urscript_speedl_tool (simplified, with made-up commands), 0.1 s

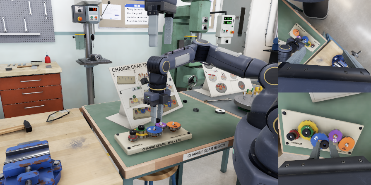R 76 358 813, 1 100 0, 74 -1 67, 25. L 61 32 600, 0 100 0, -42 0 -91, 110. Base. Camera 449, 0 29 96, 100 -1 0

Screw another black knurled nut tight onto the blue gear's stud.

right: speedl(in_tool([-0.012, -0.050, 0.040, 0.00, 0.01, -0.50]), a=5)
right: rq_move(255)
left: speedl(in_tool([-0.001, 0.003, 0.001, 0.00, 0.00, 0.00]), a=5)
left: rq_move(0)
set_base([0.000, 0.000, 0.00])
